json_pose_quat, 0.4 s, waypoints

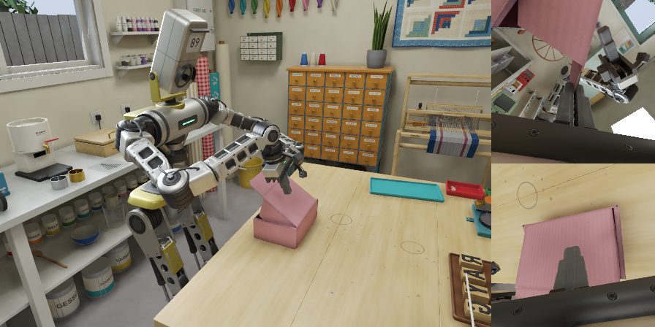R 516 -72 166, 22 28 -93, -1 -96 -29, 0. L 429 60 171, -5 -100 0, 56 -3 83, 2. Base. Camera 813 -962 624, -41 83 -37, 90 43 -3
{"right": {"position": [0.516, -0.072, 0.166], "rotation": [0.147, -0.983, 0.023, -0.106], "gripper": 0.000}, "left": {"position": [0.429, 0.060, 0.171], "rotation": [0.671, 0.681, 0.191, -0.221], "gripper": 0.002}, "base": [0.000, 0.000, 0.000]}

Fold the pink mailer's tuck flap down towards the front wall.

{"right": {"position": [0.522, -0.013, 0.136], "rotation": [0.190, -0.981, 0.012, -0.047]}, "left": {"position": [0.428, 0.060, 0.169], "rotation": [0.674, 0.686, 0.178, -0.207], "gripper": 0.000}}
